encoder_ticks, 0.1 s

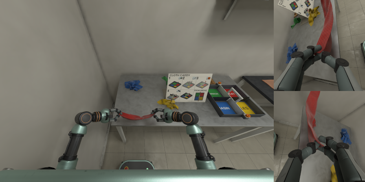R joints -13 13 120 53 -73 -7, 439 -123 1006, 42 67 -62, 83 0 56, 0, tips 0 -6 146, 12 6 148, -12 1 146. L joints -13 14 120 54 -72 -7, 440 127 1004, 42 -67 -62, -83 0 -56, 0, tips 0 2 145, 12 -2 147, -12 -1 145. Torso joints 851. Base. Head 0 49. Camera 130 0 1610, 66 0 -75, 0 -100 0
1903,2193,3415,2649,1220,1965,0,0,-6,146,12,6,148,-12,1,146,1903,2204,3410,2659,1227,1964,0,0,2,145,12,-2,147,-12,-1,145,851,0,0,2048,2048,2601

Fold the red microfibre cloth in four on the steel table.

1971,2207,3463,2652,1078,2116,0,0,17,133,12,-15,137,-12,-15,138,1970,2227,3454,2674,1095,2116,0,0,-18,133,12,15,138,-12,11,139,851,0,0,2048,2048,2602
